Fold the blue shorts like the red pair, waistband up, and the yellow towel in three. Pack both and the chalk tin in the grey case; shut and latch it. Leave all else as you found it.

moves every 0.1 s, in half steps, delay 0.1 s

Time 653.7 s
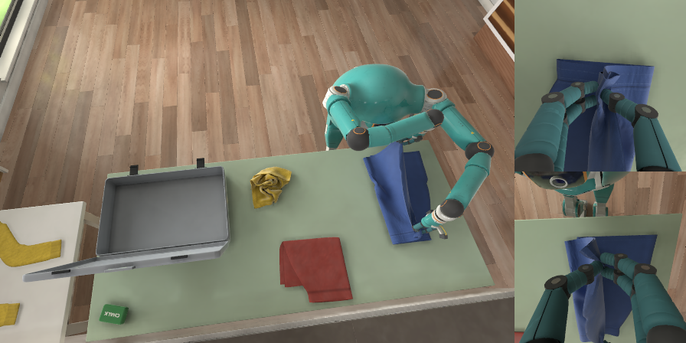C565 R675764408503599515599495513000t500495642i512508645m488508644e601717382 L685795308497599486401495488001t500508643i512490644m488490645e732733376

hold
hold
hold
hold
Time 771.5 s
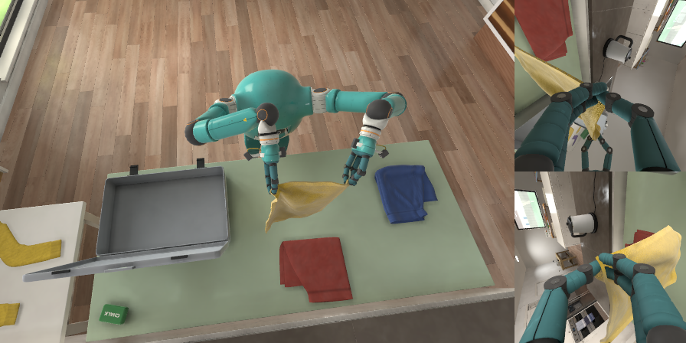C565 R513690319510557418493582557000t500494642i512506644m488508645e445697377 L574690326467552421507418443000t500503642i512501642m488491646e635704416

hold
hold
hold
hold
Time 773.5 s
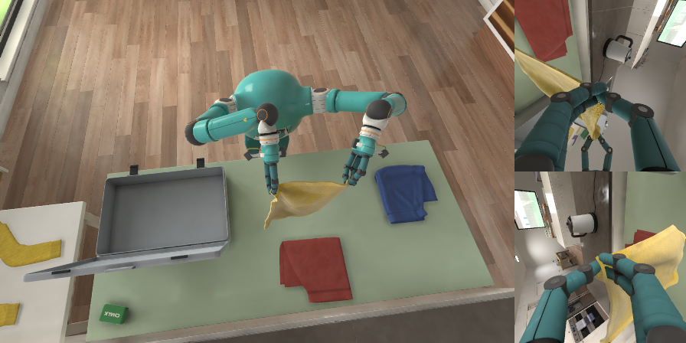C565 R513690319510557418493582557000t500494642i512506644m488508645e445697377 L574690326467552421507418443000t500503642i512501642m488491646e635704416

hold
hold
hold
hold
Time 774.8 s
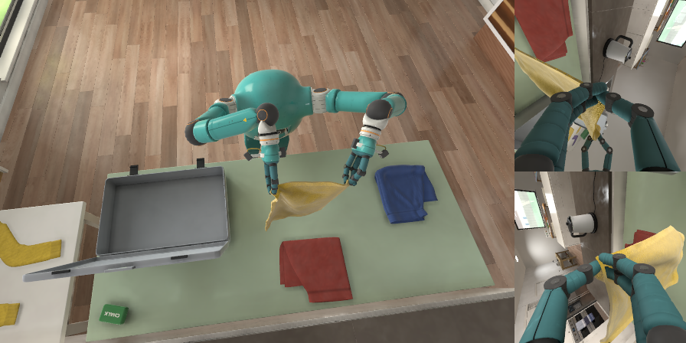C565 R513690318510558419493582557000t500494642i512506644m488508645e445697377 L574690326467552421507418443000t500503642i512501642m488491646e635704415

R502526472504500502500 L506524473506500500500
R503530470506500500500 L504532472507500502500
R503536470506500500500 L504536472507500502500
R501540475507500502500 L504540475507498502500
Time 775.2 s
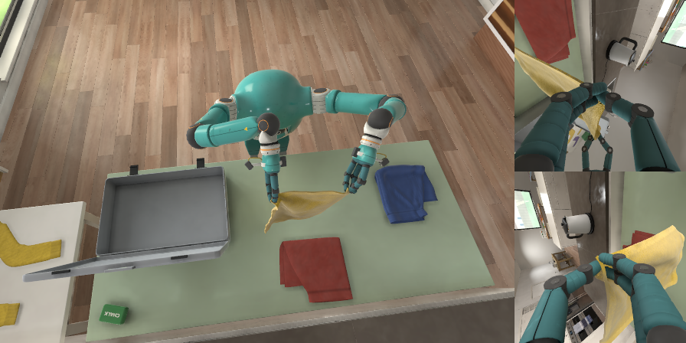C565 R513696313510560421493580560000t500494642i512506644m488508645e446700374 L575695320467555423507420440000t500503642i512501642m488491646e634706413

R503544479508500500500 L504542480508498500500
R501546486508500500500 L504546486508500500500
R499546493510500502500 L502546493508500500500
R500544506511500501500 L501546504508500500500
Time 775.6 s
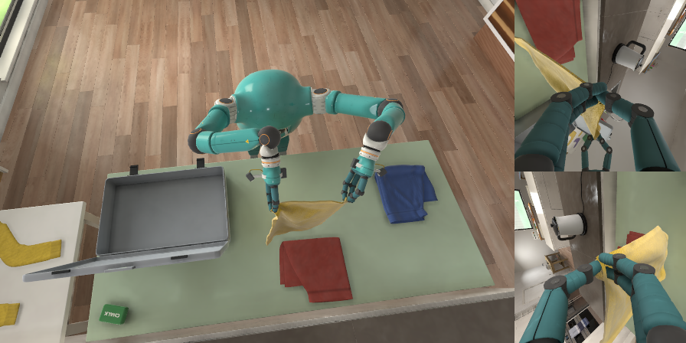C565 R514705308509565425492576565000t500494642i512506644m488508645e447704371 L576705316466559427508424435000t500503642i512501642m488491646e635709410

R498542518510500499500 L499542517508500500500
R497536530508500500500 L497538530510500502500e515504516
R497534535508500500500 L494532535510500502500e516502521
R497532535508500500500 L495530537508500500500e516504521
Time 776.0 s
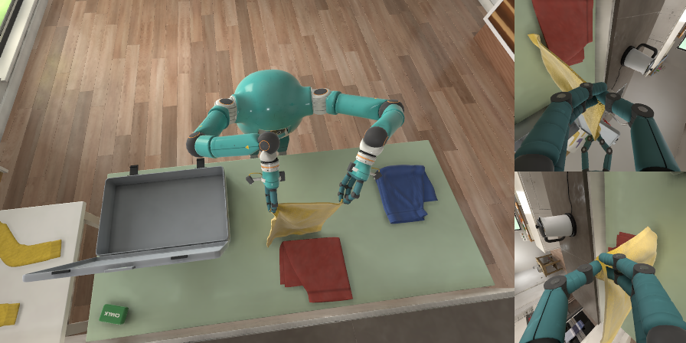C565 R513715311509570430491571570000t500494642i512506644m488508645e444707370 L575715319466564431509429430000t500503642i512501642m488491646e637711412

R497530535510500502500 L497532535508500500500
R497532535510500502500e487502503 L495532537510500502500
R497532535510500502500 L495532537511500501500
R495532537511500501500 L495532537511500501500
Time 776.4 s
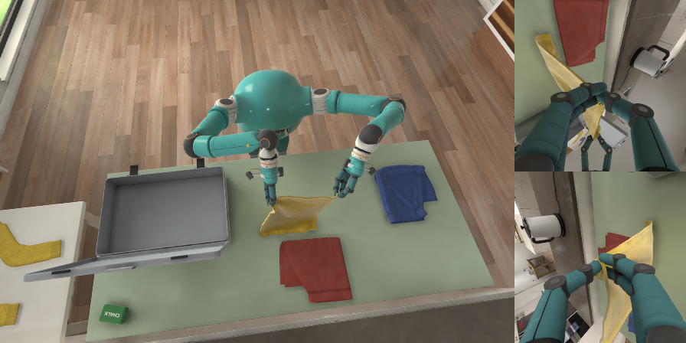C565 R512722319508575434491566574000t500494642i512506644m488508645e441709370 L574721327466568435510434426000t500503642i512501642m488491646e641712416

R495530537511500501500 L497530535510500502500
R497532535511500501500 L497530535510502502500
R497530535511500501500 L495530537511502501500
R495530537511500501500 L495532537511500501500
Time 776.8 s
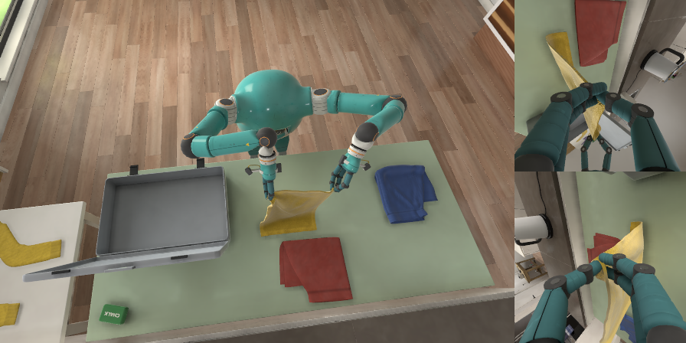C565 R511729328507580440490560579000t500494642i512506644m488508645e439710370 L574728335465572440510440421000t500503642i512501642m488491646e643714419

R495530537511500501500 L495532537511500501500
R497530535511500501500 L495530537511500501500
R498528534510500502500 L495528534510500502500
R499518523507500502500 L497516521
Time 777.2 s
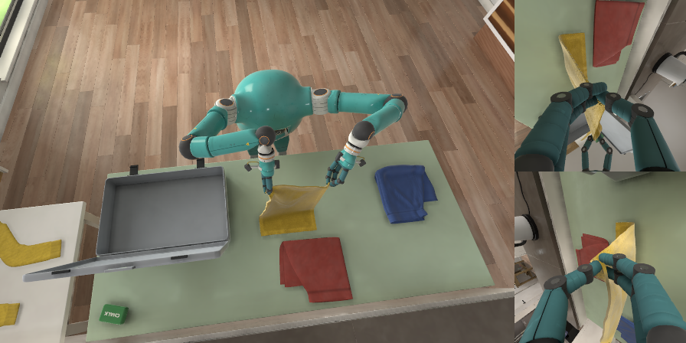C565 R510736336507584447490554584000t500494642i512506644m488508645e437712370 L572735344465577447510446416000t500503642i512501642m488491646e646715422

L500506506503500500500
hold
hold
R500500500
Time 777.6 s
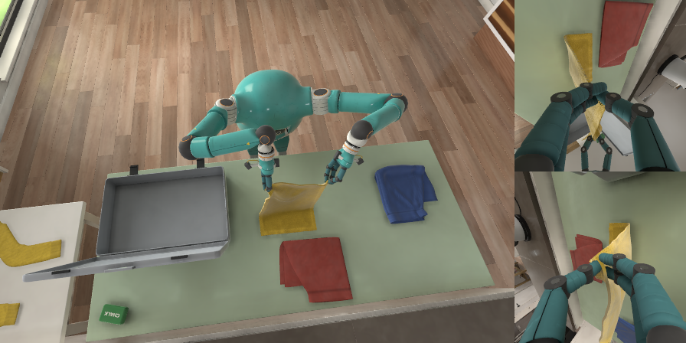C565 R510738339506586449490551585000t500494642i512506644m488508645e436713370 L572738346464578449510449415000t500503642i512501642m488491646e646716423

hold
hold
hold
R499514514506500500500 L498512515504500502500
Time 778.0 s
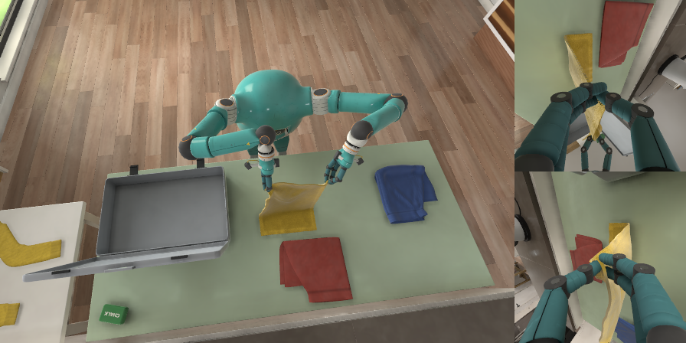C565 R510738339506586449489551585000t500494642i512506644m488508645e436713370 L572738346464578449510449415000t500503642i512501642m488491646e646716423

R497528530508500500500 L495526531508500503500
R495532534510500502500e491502502 L495532534510500502500
R495532534511500501500 L495532534510500502500
R495532534511500501500 L495534534511500501500
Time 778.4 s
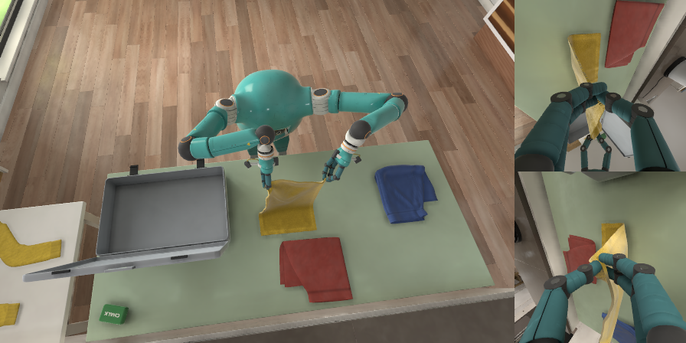C565 R509743344506588454489547588000t500494642i512506644m488508645e435714370 L571742351463580453511453412000t500503642i512501642m488491646e648717426

R495534534511500501500 L495536534511500501500
R497534532513500502500 L497534532511502501500
R497534532513500502500 L498534534511502501500
R498534534511500501500 L497534532513500502500e506500516
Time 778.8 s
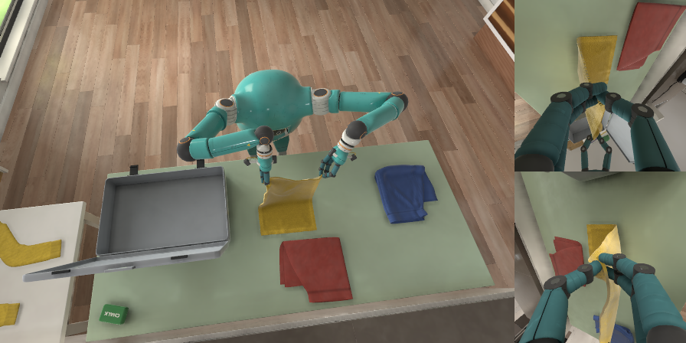C565 R508750351505592461489539591000t500494642i512506644m488508645e434716370 L570750359462583459511461409000t500503642i512501642m488491646e649719428

R497536532511500501500 L495536534513500502500
R497536532511500501500 L494534532510500502500
R497536532511500501500 L497536532511500501500
R497534532513500502500 L497536532511500501500
